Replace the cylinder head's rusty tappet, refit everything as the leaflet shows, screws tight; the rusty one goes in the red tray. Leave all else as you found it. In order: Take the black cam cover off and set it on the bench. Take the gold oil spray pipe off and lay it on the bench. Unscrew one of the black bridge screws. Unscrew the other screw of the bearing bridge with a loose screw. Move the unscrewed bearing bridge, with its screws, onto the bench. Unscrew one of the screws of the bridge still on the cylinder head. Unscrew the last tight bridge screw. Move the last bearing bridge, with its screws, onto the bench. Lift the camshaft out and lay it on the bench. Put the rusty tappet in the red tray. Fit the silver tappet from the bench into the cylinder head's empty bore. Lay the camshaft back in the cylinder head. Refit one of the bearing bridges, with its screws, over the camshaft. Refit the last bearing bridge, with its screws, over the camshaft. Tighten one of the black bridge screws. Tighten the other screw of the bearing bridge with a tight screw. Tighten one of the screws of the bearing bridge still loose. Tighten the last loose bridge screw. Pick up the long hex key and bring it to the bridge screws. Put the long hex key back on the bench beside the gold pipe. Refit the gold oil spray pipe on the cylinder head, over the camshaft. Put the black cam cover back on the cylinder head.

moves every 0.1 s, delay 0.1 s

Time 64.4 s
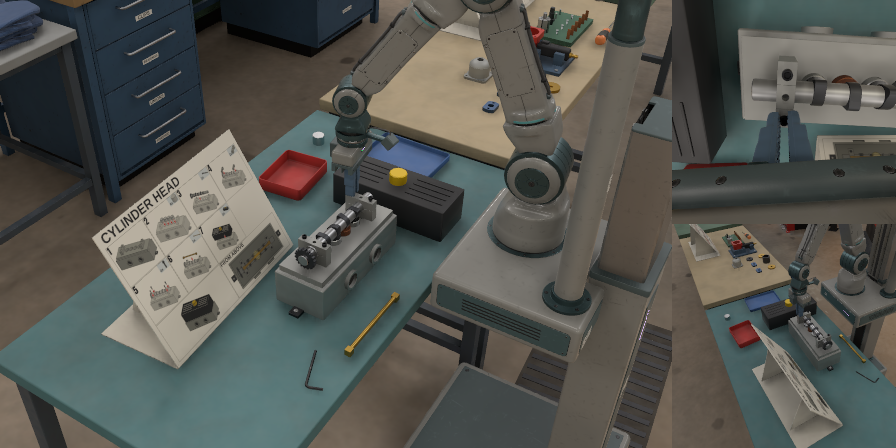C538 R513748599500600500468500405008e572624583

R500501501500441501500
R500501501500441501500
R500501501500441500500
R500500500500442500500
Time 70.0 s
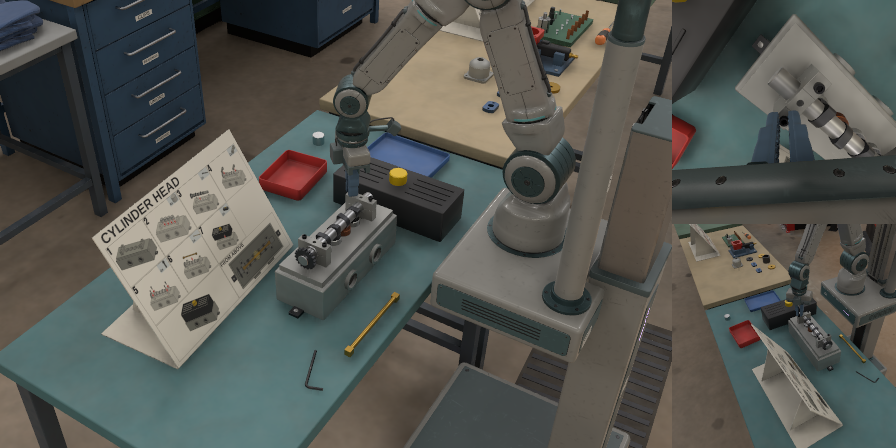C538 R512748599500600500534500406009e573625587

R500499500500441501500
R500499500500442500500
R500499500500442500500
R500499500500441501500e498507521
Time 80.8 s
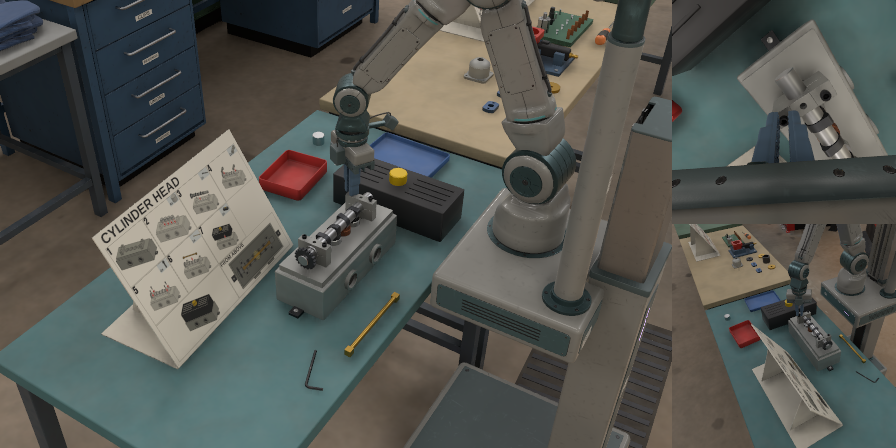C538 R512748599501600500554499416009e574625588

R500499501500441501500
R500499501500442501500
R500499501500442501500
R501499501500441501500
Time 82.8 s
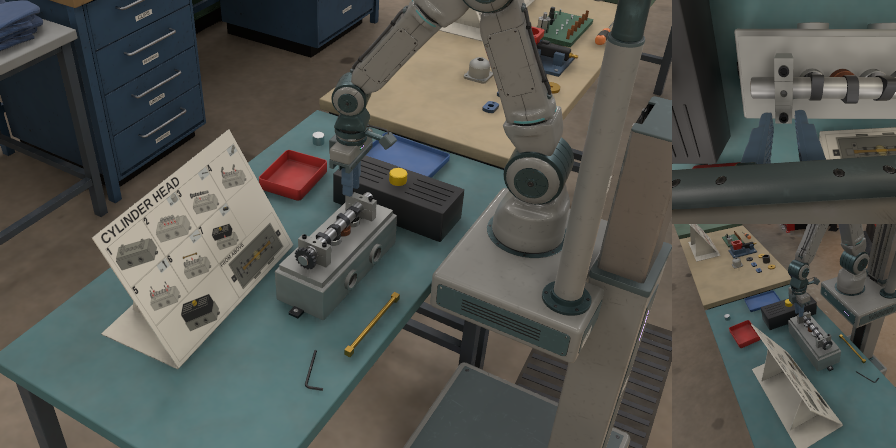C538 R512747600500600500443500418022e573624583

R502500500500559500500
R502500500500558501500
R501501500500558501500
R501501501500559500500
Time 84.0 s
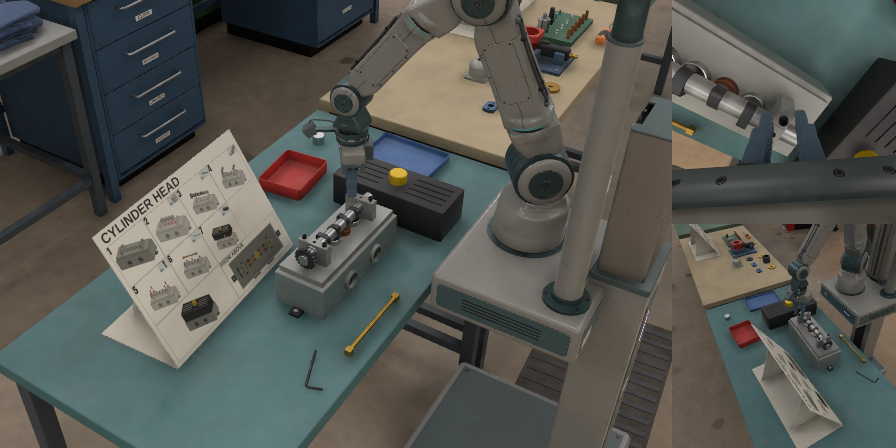C538 R512748599500600500499500600022e569625572

hold
R502501500500475501478
R502501500500450501500
R502500501500442500500
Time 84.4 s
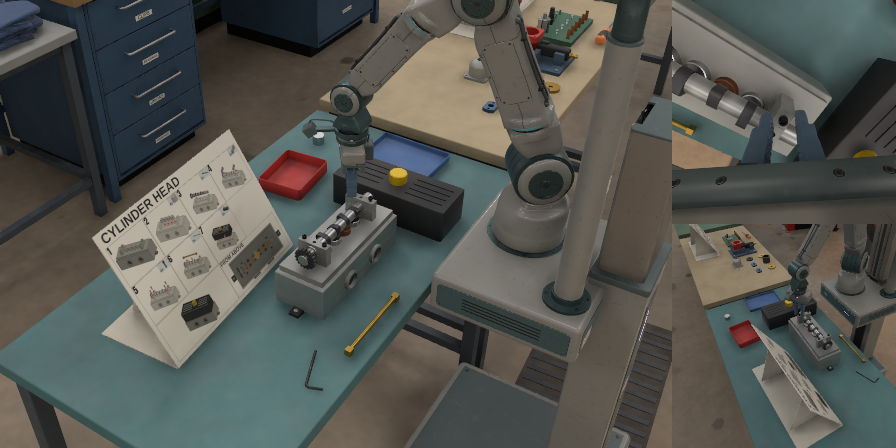C538 R512748599500600500486500599014e569625573

R501500501500441500500
R501500501500441500500
R501500501500441500500
R501500501500441501500
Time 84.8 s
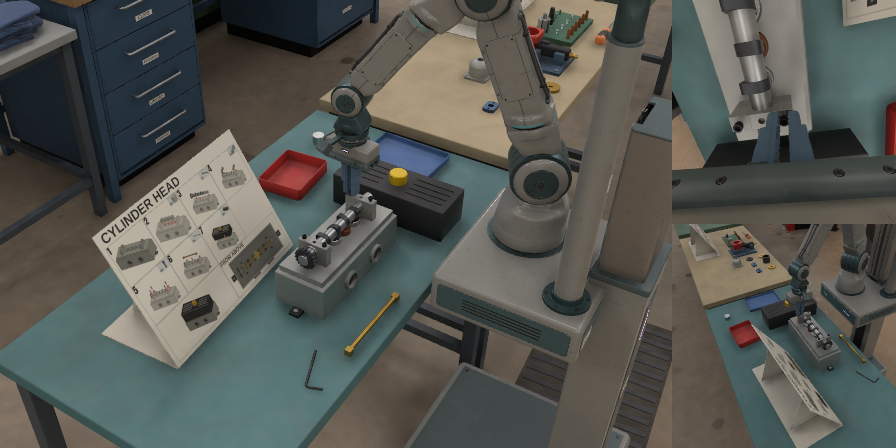C538 R512748599500600500414500551009e570624576

R501500501500441501500
R501500502500442500500
R501500502500442500500e495504514
R501500502500441501500
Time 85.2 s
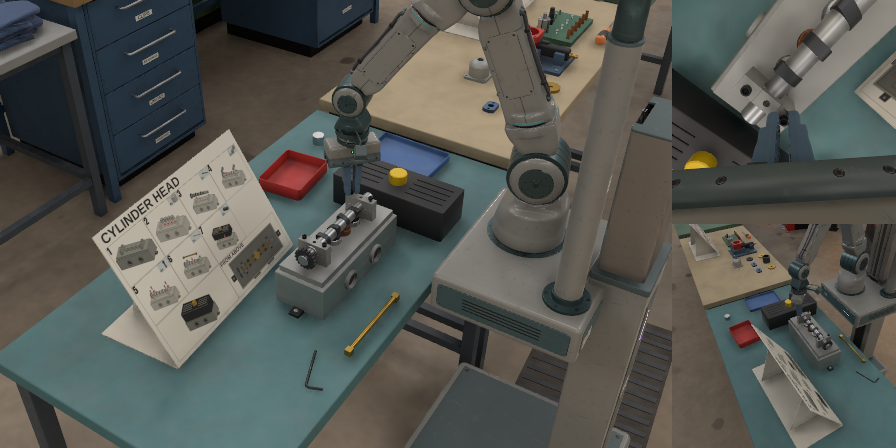C538 R512748599500600500406500466009e572624580

R500500502500441501500
R500500501500441500500
R500500501500441501500
R500500501500441501500
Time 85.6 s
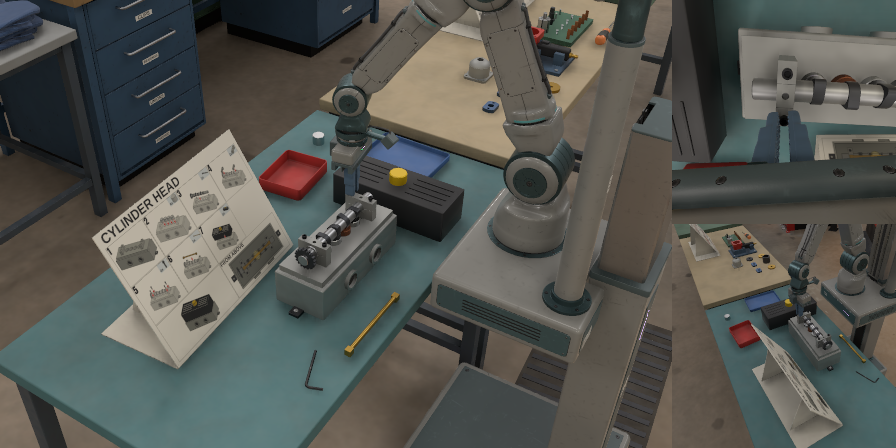C538 R512748599501600500468500405009e573624585

R500500501501441501500
R500500501500442501500
R500500501500442501500
R500500501500441501500
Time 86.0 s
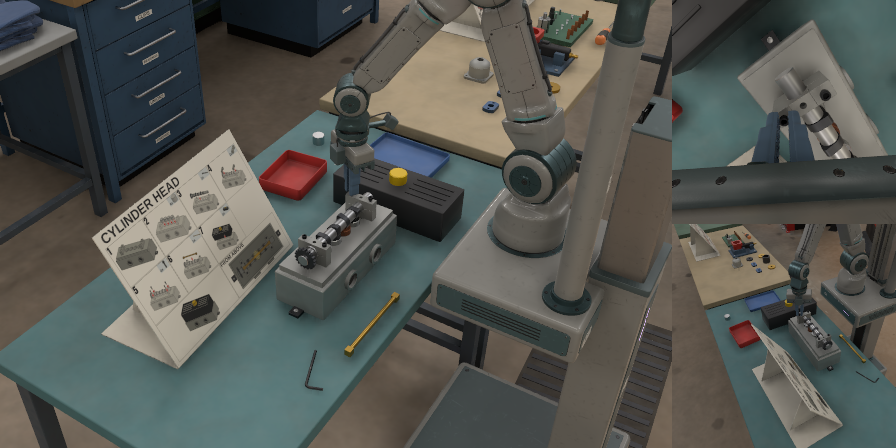C538 R512748599501600500553499415009e574625589

R500499501500441501500
R500499501500441501500
R500499501500441501500
R501499501500441501500
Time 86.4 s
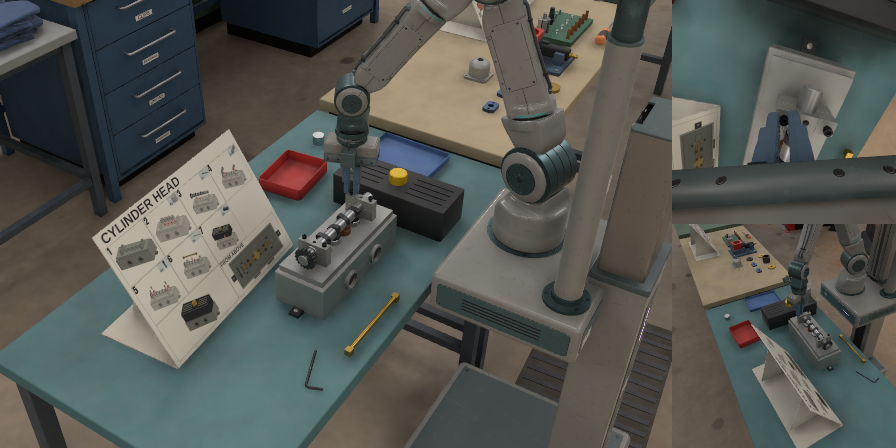C538 R512748599501600500599499489009e576626594

R501498501500441501500
R501497501500441501500
R501496501500446501500
R501495501500466501500
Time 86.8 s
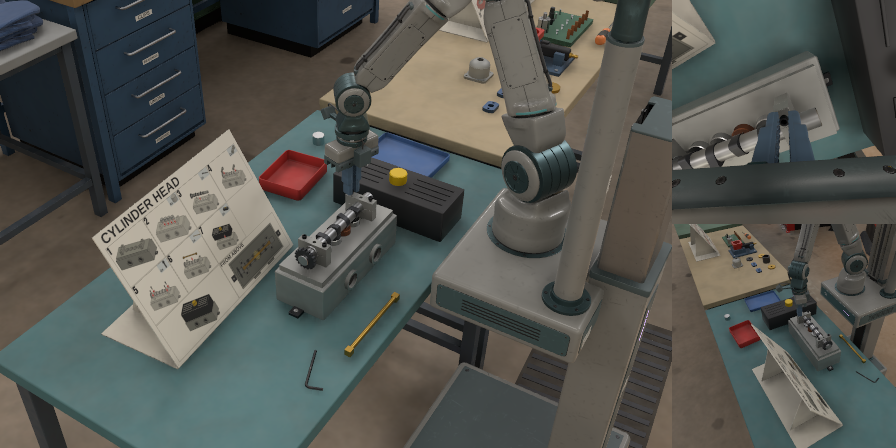C538 R512748599501600500571500570009e578627600

hold
hold
hold
R501497501500525500513
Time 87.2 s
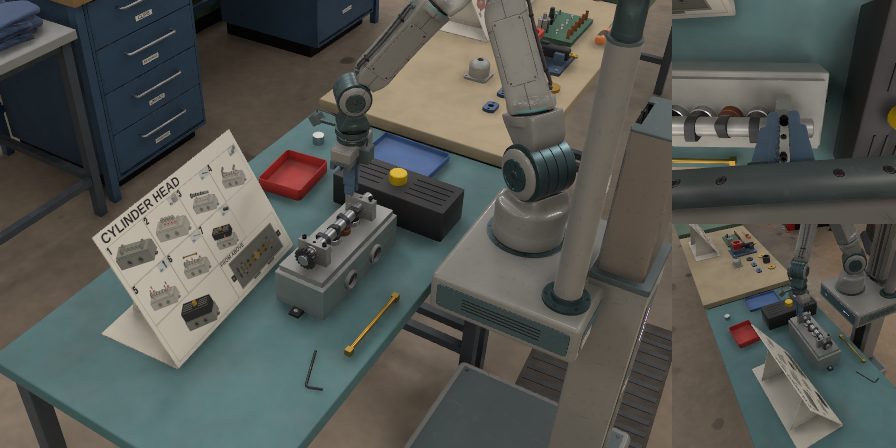C538 R512748599500600500547500589009e579628603

R501499501500550500500
R501500501500559500500
R502501500500559500500
R503500500500559500500
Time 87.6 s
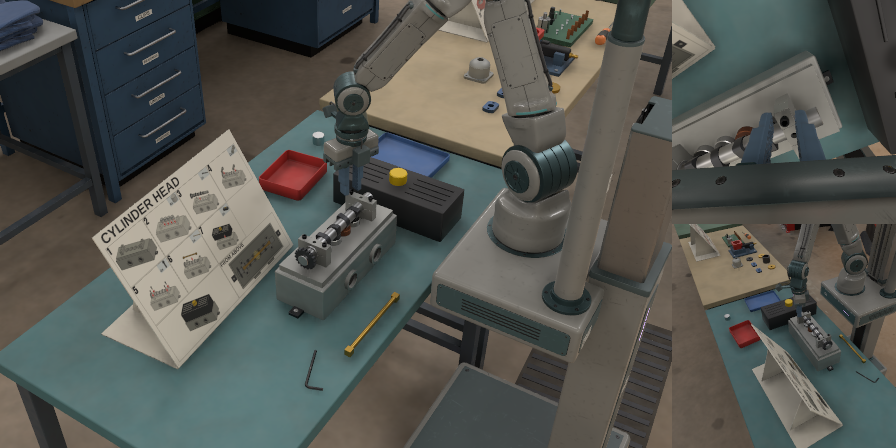C538 R512748600500600500588500548022e577626598

R502499500500559500500
R502499500500559500500
R502499500500559500500
R502500500500558500500
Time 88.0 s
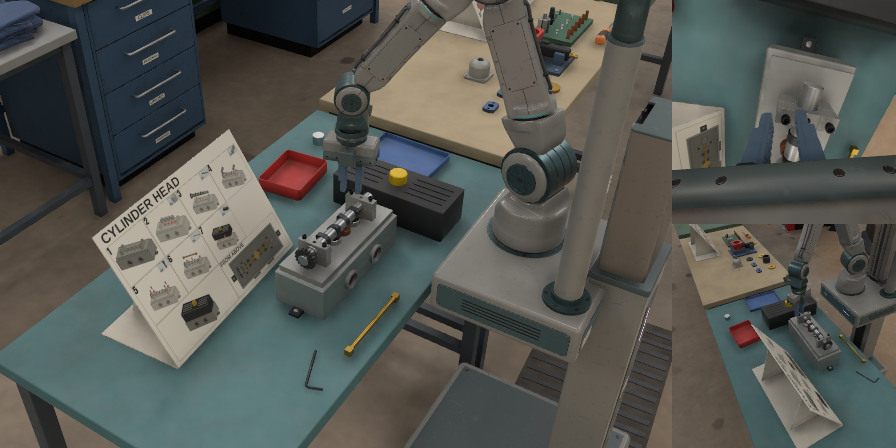C538 R512747600500600500592500461022e576625591

R502501500500558500500
R502502500500559500500
R502502501500555500500
R502501501500534500500
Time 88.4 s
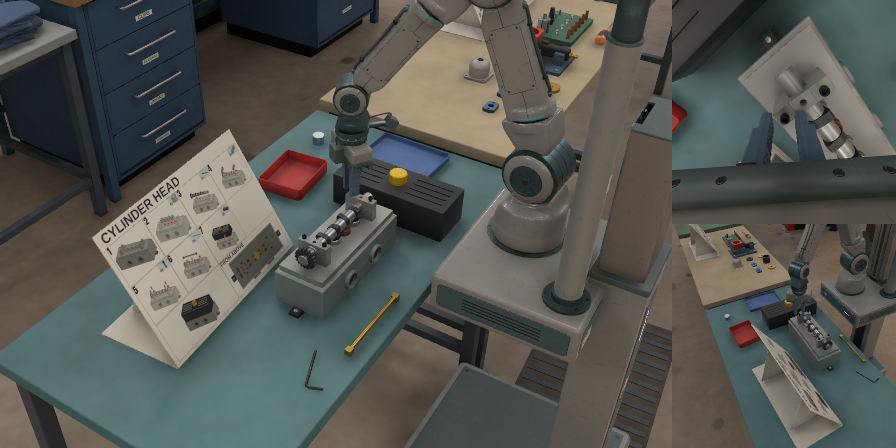C538 R512747599500600500528500404022e574624587

hold
hold
R501500500500500500500
hold
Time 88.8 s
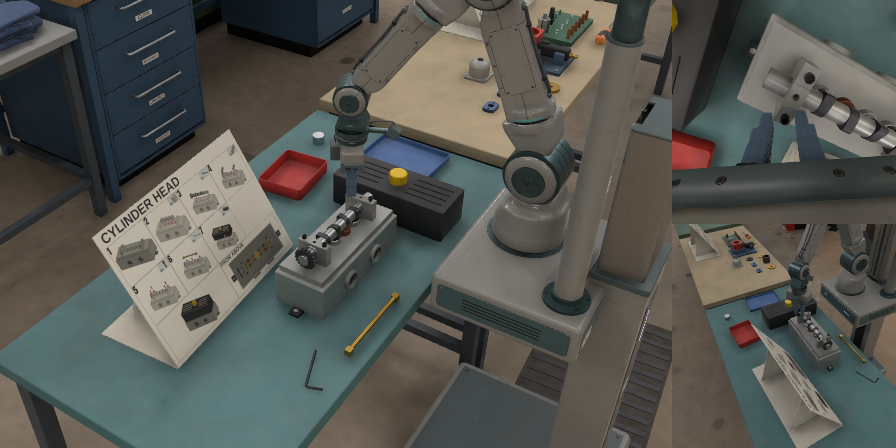C538 R512748600500600500498500400022e574624585

hold
R502500500499475500478
R502500500499450500500
R502500501500442501500
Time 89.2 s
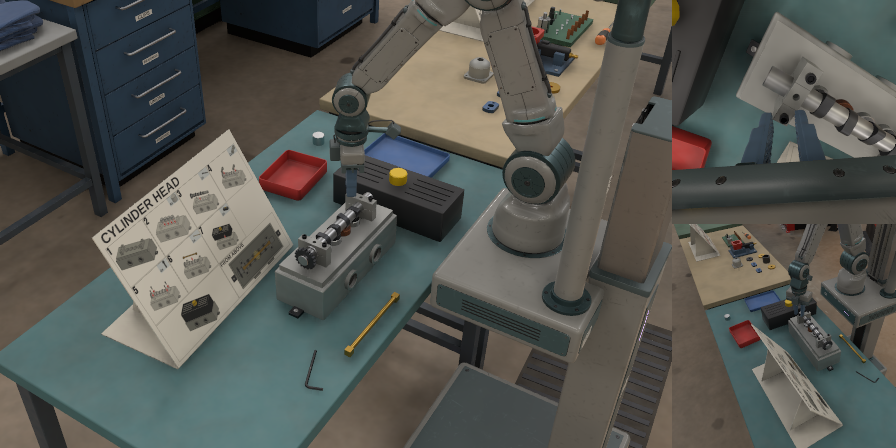C538 R512747599500600500512500401011e574624586

R502500502500441501500
R502500502500441500500
R501500502500442500500e496506519
R501500502500442501500
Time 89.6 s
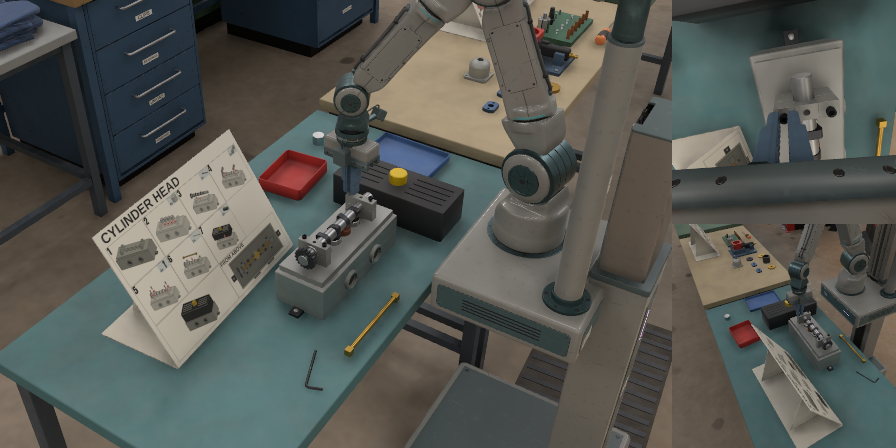C538 R512747599500600500585499447008e575625590

R501500502500441501500
R501499502501441501500
R500499502501441501500
R500498502500441501500
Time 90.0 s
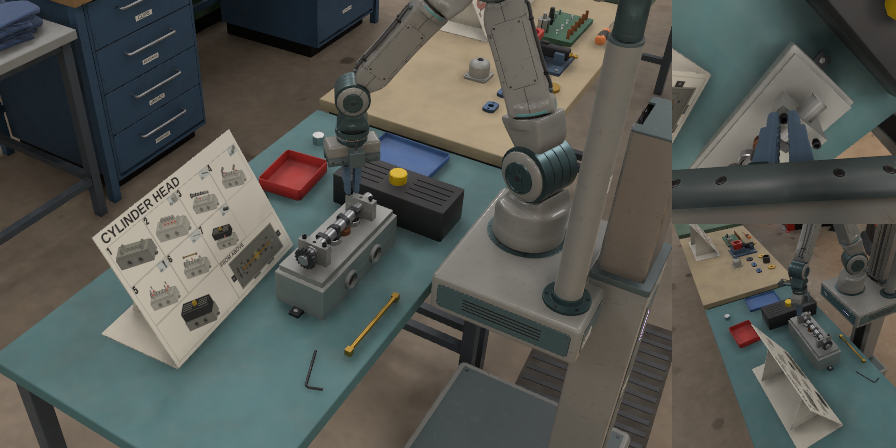C538 R512747599501600500595499533008e577626597

R500497502500446501500
R500498502500466501500
hold
hold
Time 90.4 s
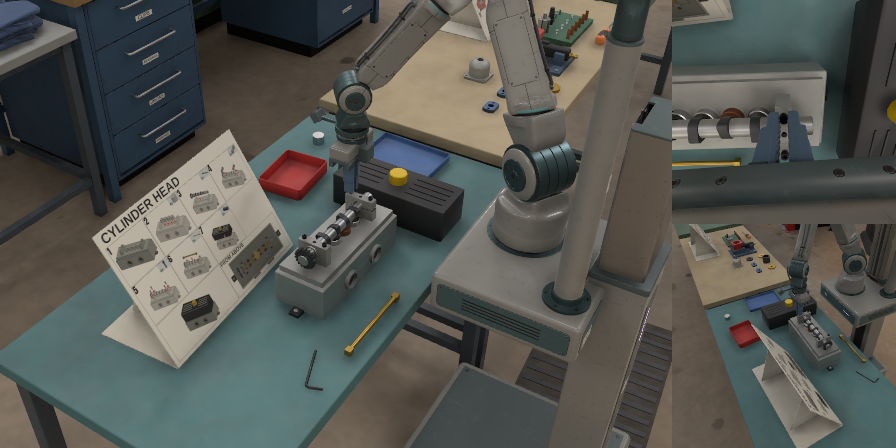C538 R512747600500600500548500588008e579628603

hold
hold
R502502499500494501500
R502503499500488500500
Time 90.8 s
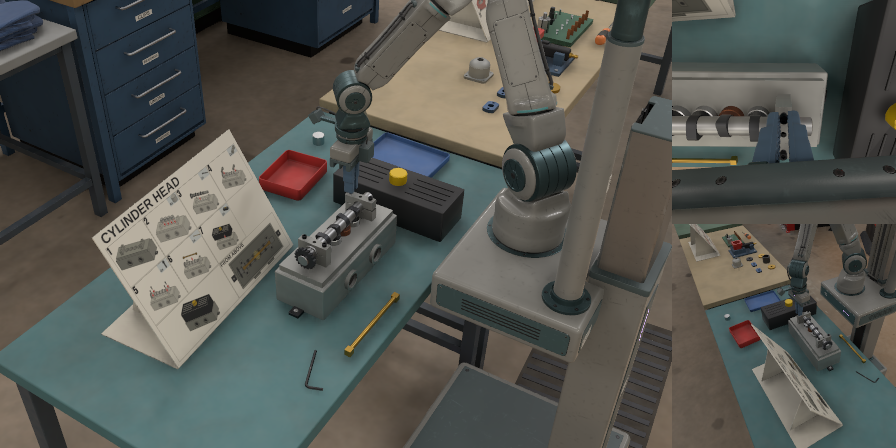C538 R512747600500600500547500588008e579628603

R502503500500486500500
R502501501500486500514
R501501500500487501500
R502500500500488500500
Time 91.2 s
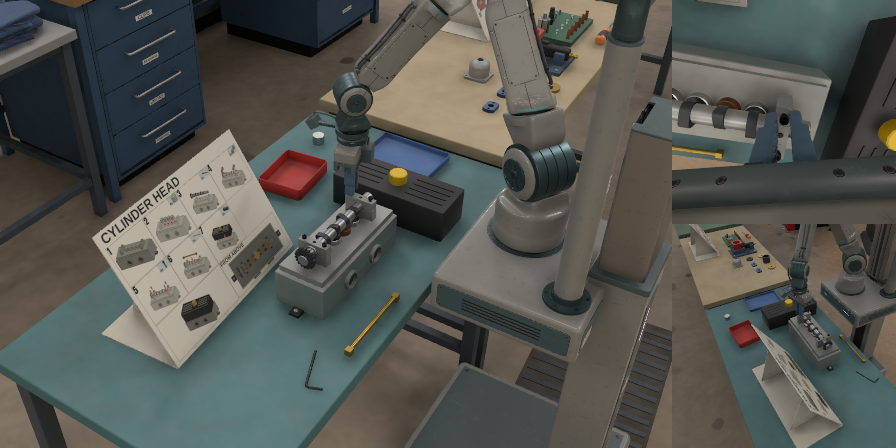C538 R512748599500600500529500596022e579629605

R503500500500492500500
R502500500
hold
hold
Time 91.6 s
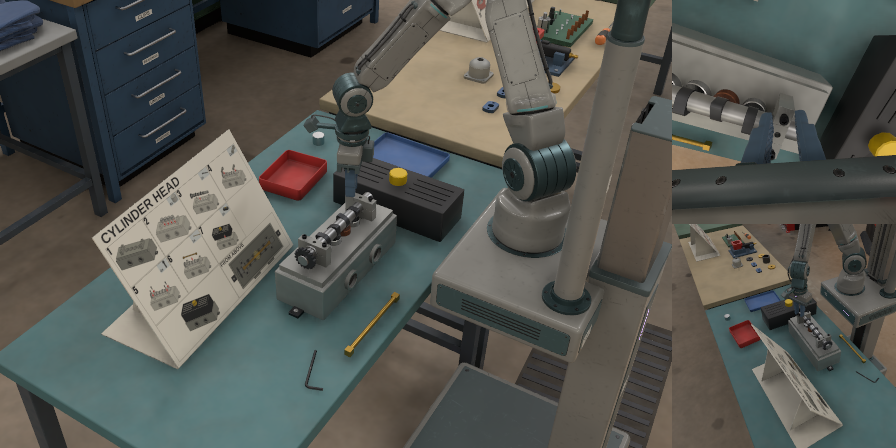C538 R512748599500600500517500598022e580629606

R502495500499507500500
R502491500499515500500
R503490500500525501500
R503491499500535500500
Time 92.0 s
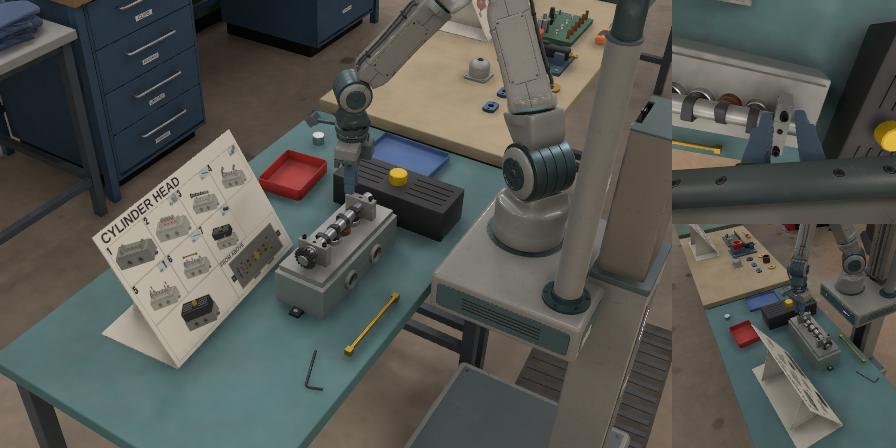C538 R512745599500600500533500595022e580628604

R504492497500543500500
R506492496500549500540
R508492495500552500540
R509494495500552500540
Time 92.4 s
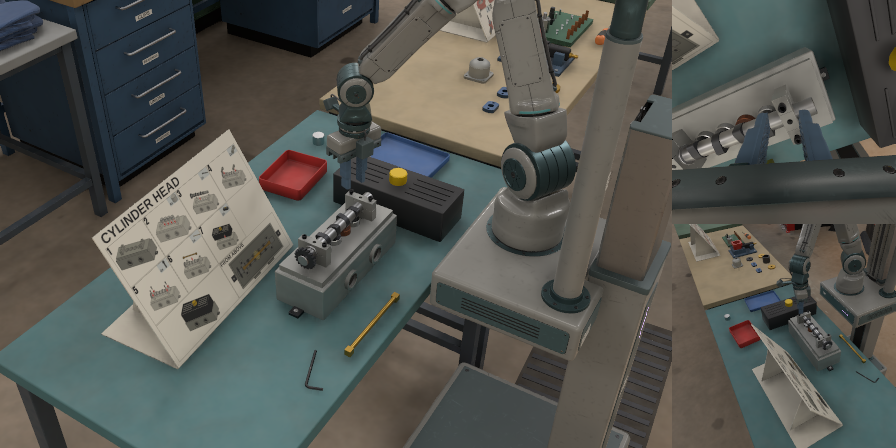C538 R514742598500600500585500553045e582624595

R510498495500551500524
R509501496500549500500
R507504498500543500500
R505506501499536500500
